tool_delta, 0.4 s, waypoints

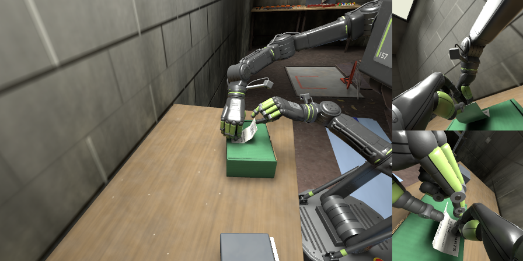R 116 469 632, -1 100 -2, -26 -2 -96, 0, tips 12 63 115, 20 40 120, 4 41 120, -12 49 120, -27 53 109. L 182 398 640, -85 52 6, 53 84 10, 7, tips 15 -31 124, 15 -62 125, 7 -44 74, -10 -40 66, -21 -39 60. Base. Camera 1356, -4 56 83, 100 6 0

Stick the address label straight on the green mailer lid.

R501496511501501500500t501484508i503508502m498509504r500502502l500501500 L499500501500500500499t500500500i500500500m500500500l500500500 B500500500
